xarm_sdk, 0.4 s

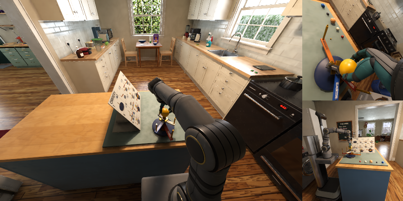R 452 27 1032, -4 17 -99, 24 -95 -17, 44, tips 14 12 104, 20 68 105, 5 68 105. Base. Head -5 39. Camera 24 152 1478, 77 -7 -63, -9 -100 0
arm.set_servo_cartesian([452.5, 27.1, 1032.3, -170.1, 0.0, 14.2])
arm.set_gripper_position(461)
arm.move_thumb(13.5, 11.7, 104.4)
arm.move_index(20.3, 68.2, 105.1)
arm.move_middle(4.5, 67.8, 104.6)
base.move(0.0, 0.0, 0.0)
head.move(-4.9, 39.4)

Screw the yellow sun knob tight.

arm.set_servo_cartesian([452.4, 27.4, 1031.4, -170.0, 0.0, 1.9])
arm.set_gripper_position(309)
arm.move_thumb(12.5, 23.2, 103.1)
arm.move_index(19.7, 61.8, 104.8)
arm.move_middle(5.4, 63.1, 104.4)
head.move(-4.8, 39.4)
